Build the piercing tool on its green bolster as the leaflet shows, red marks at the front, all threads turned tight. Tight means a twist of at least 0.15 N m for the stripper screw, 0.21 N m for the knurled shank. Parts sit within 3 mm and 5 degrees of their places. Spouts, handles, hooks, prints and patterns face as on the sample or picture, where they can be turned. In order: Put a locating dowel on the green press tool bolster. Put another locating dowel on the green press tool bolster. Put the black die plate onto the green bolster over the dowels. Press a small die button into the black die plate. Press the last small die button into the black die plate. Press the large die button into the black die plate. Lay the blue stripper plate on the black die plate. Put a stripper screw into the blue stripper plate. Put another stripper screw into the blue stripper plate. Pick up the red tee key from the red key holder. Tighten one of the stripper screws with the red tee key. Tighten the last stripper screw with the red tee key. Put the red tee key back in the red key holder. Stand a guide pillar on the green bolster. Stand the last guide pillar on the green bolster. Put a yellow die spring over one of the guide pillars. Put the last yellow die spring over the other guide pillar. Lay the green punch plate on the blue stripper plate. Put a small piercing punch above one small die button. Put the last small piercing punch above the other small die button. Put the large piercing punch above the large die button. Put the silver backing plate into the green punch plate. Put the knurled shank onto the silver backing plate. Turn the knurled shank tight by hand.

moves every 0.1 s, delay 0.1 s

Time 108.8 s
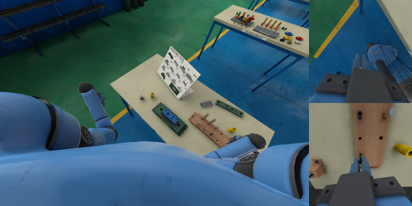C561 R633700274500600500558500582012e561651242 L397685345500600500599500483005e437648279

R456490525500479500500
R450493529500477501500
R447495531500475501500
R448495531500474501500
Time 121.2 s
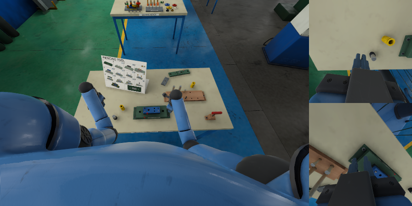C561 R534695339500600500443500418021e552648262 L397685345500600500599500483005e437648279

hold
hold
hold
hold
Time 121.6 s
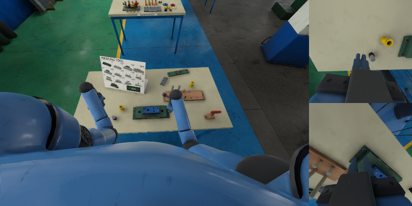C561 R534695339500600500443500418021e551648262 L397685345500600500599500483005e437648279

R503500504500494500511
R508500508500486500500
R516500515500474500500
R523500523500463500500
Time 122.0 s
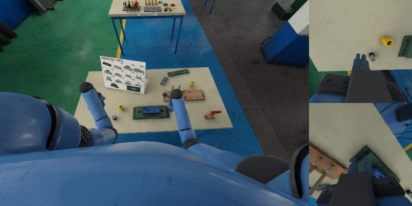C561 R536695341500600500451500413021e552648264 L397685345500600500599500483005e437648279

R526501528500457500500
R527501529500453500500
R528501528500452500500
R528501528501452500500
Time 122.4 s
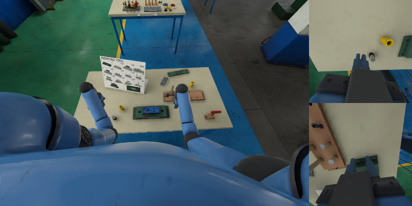C562 R546695352500600499512499401032e553645273 L397685345500600500599500483005e437648279

R529501529501452500500
R529502529501451500500
R528503529500451499500
R528503529500452499500
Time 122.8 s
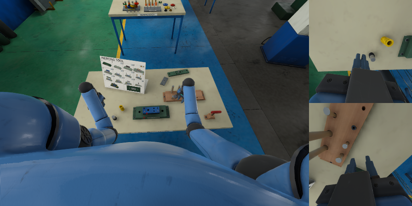C561 R559696365499600500575500434032e558639285 L397685345500600500599500483005e437648279

R527504527501455500500
R524506524501459500500
R517507517500470500500
R510507510500482500500
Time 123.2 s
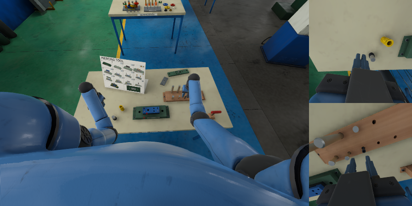C562 R570699377500600500600500496032e562630298 L397685345500600500599500483005e437648279

R505504504501492499500
R501501501501497499500
hold
hold
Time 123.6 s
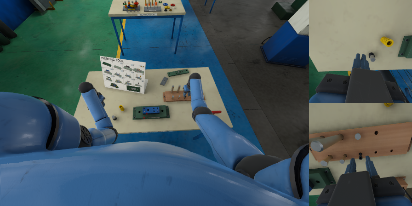C562 R573701380500600500599500514032e564627302 L397685345500600500599500483005e437648279

R500499500
hold
hold
R500505500
R501511500
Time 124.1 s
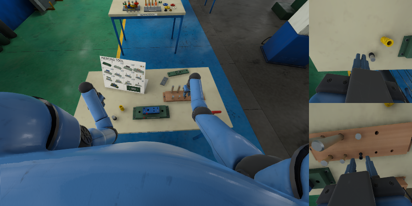C562 R573701380500600500599500514032e564627302 L397685345500600500599500483005e437648279

R501513500
R501512500500500500474
R500508500
R500503500
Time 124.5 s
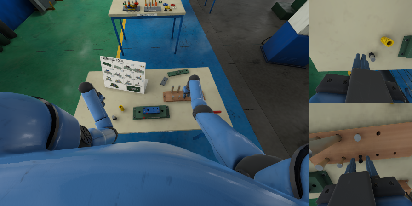C562 R574706380500600500599500514032e564625304 L397685345500600500599500483005e437648279

hold
R500500499
hold
hold
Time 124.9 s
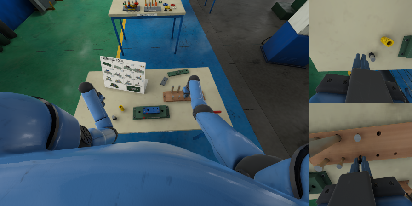C561 R574707380500600500599500514012e564625304 L397685345500600500599500483005e437648279

hold
R500496500
R500491500
R500485500
R499482498500498500500
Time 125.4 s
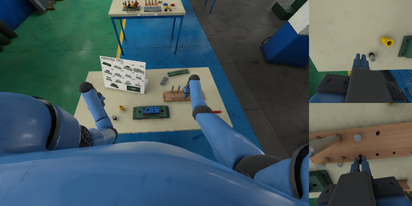C562 R573704380500600500599500514012e564626303 L397685345500600500599500483005e437648279

R492482491500486500500
R483484484500473500500
R476490477500462500500
R472496473499455500500
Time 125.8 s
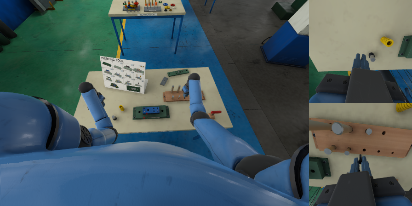C562 R569697375500600501591499541012e562631297 L397685345500600500599500483005e437648279

R471500472499452500500
R470501473500452500500
R470500475500452500500
R470498478499452500500
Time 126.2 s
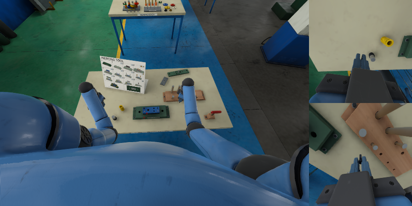C561 R556697363500600501541499591012e557640284 L397685345500600500599500483005e437648279

R468496480499452500500
R466494482500453501500
R465492485500452501500
R465489488500452500500
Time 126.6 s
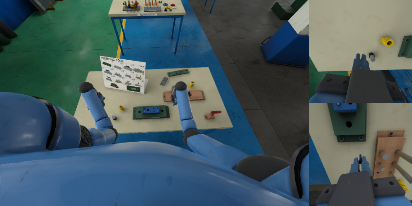C562 R541695355500600500470500595012e552644276 L397685345500600500599500483005e437648279

R463486491500453500500
R462485493499453500500
R461484495500452500500
R461484495500453501500
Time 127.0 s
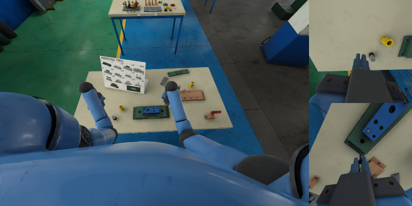C561 R525689351500600500414500551012e547644275 L397685345500600500599500483005e437648279

R463488495500455500500
R467492497500459500500
R477498498500471501500
R487504498500484501500
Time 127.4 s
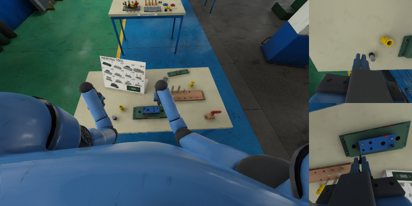C561 R510684349500600500401500489012e541642277 L397685345500600500599500483005e437648279

R494504499500493500500
hold
hold
R500500500500500500500
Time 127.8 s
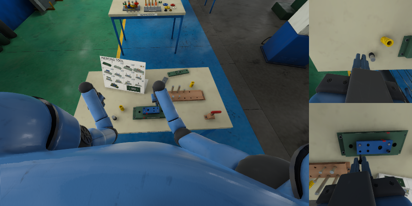C562 R507685349500600500402500479012e540642277 L397685345500600500599500483005e437648279

R500500500
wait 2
R501504499
R501508499
R500513499
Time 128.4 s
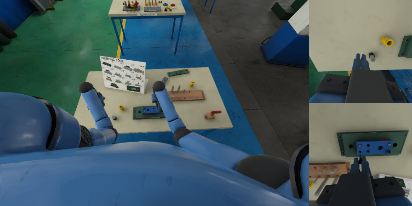C562 R507687348500600500402500479012e540642277 L397685345500600500599500483005e437648279

R500516499
R500515499
R500512500
R500507499
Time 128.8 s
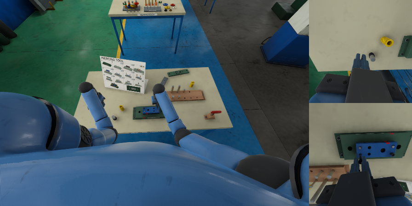C561 R507693348500600500402500479012e540642276 L397685345500600500599500483005e437648279

hold
hold
R500500500
hold
R500504500
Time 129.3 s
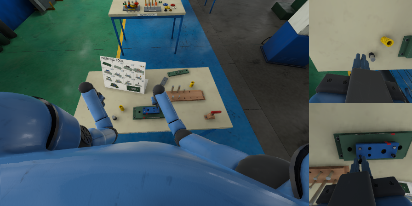C561 R507694348500600500402500479012e540643276 L397685345500600500599500483005e437648279

R501509500
R501513500
R500514500
R500512499
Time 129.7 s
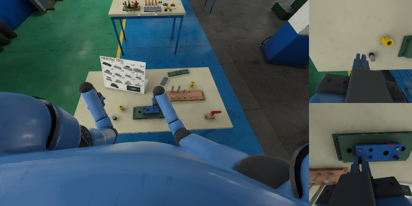C561 R508699348500600500402500479012e540643275 L397685345500600500599500483005e437648279

R500508499
R500504500
hold
hold
